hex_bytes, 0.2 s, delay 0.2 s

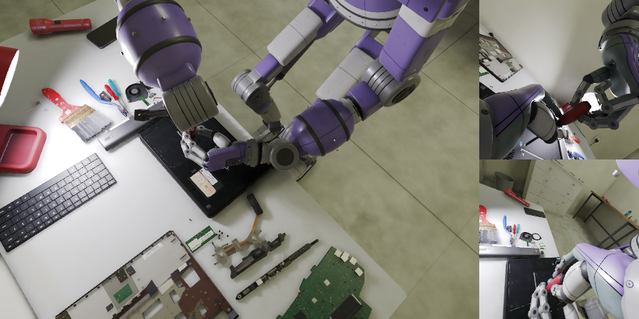R -59 631 412, 0 100 -4, -1 4 100, 12, tips 16 34 123, 23 60 124, 6 62 125, -10 38 59. L -65 681 411, -80 2 60, 60 5 80, 10, tips 16 -30 125, 21 -54 126, 4 -55 125, -10 -35 99. Base. Camera 788, 7 89 45, 100 -8 0

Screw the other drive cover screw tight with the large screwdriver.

8178098088117F6D54FFF8008008008008008008008008008008008007FF7FC805800800800E75800800800800800800800800800800800800800800800
